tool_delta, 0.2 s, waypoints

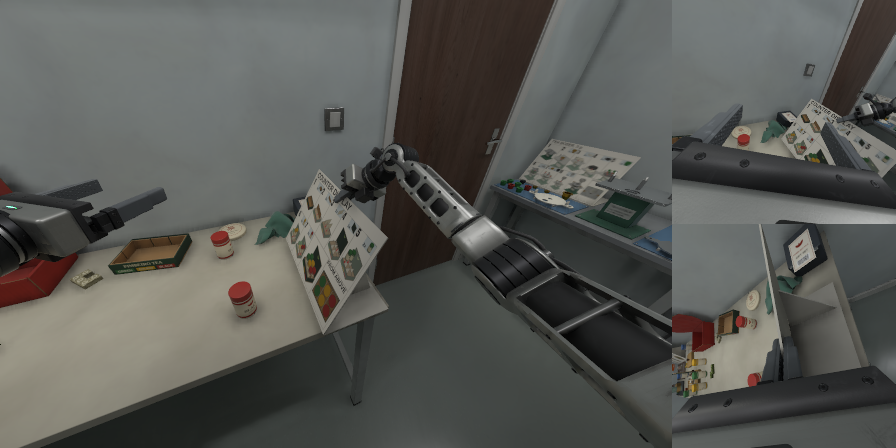R 12 299 562, -60 68 42, 80 50 34, 3. L -327 153 310, 19 7 98, 98 3 -19, 110. Base. Camera 1359, 0 56 83, 100 0 0

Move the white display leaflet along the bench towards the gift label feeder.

R494506507500500500533 L500501501 B500500500
